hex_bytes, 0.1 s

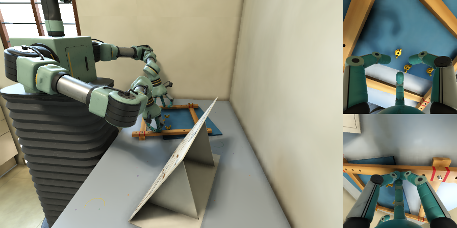R -59 456 838, 28 95 14, -83 17 53, 0, tips 0 -7 146, 3 3 145, -7 1 146. L -32 430 1056, 31 95 0, 88 -28 -39, 42, tips 0 29 132, 26 -15 133, -25 -14 132. Base. Camera 500, 1 41 91, 100 -1 0

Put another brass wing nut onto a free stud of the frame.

800800800800800800C6B800800800800800800800800800800800800800800800B3D800800800800800800800800800800800800
